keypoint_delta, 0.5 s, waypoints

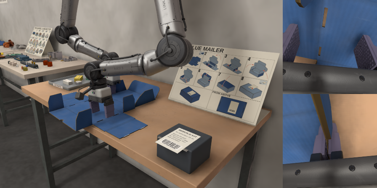R -161 392 1127, 1 100 0, -70 1 71, 2. L -162 377 834, 9 99 -9, -70 13 71, 94. Base. Camera 409, 0 34 94, 100 0 0

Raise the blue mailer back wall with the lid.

R500505501503500497497500503 L501521500498500501499500501 B500500500
